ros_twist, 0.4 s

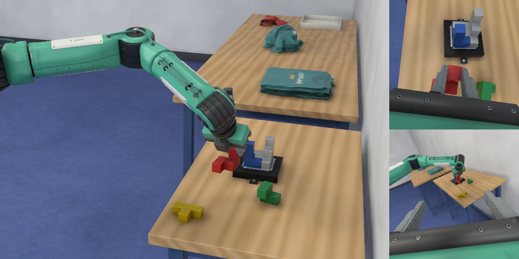R 445 -214 1186, 38 92 -13, 92 -39 -8, 110. L 712 424 965, 4 64 -76, 100 -7 0, 24. Base. Camera 1066 -767 1560, -34 85 -40, 93 37 1

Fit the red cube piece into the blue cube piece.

right_twist: {linear: {x: -0.001, y: 0.001, z: 0.000}, angular: {x: 0.00, y: 0.00, z: 0.00}}
right_gripper: {position: 0.110}
left_twist: {linear: {x: 0.053, y: 0.106, z: 0.084}, angular: {x: -0.01, y: 0.01, z: -1.15}}
left_gripper: {position: 0.000}
cmd_vel: {linear: {x: 0.000, y: 0.000}, angular: {z: 0.000}}
